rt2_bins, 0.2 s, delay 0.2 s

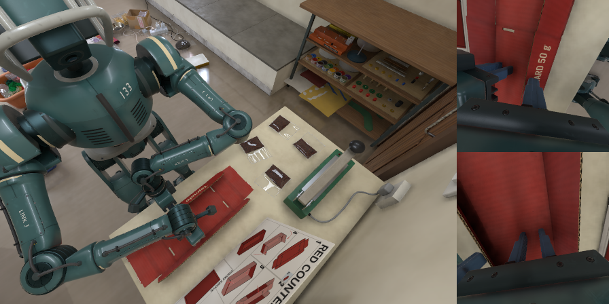R 441 -30 15, 0 0 -100, 100 -2 0, 24. L 344 -33 47, 38 -1 -93, -93 3 -38, 0. Base. Camera 597 -31 779, -34 36 -87, 69 73 3

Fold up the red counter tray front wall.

0 128 128 128 128 128 128 197 111 129 133 128 152 127 255 128 128 128
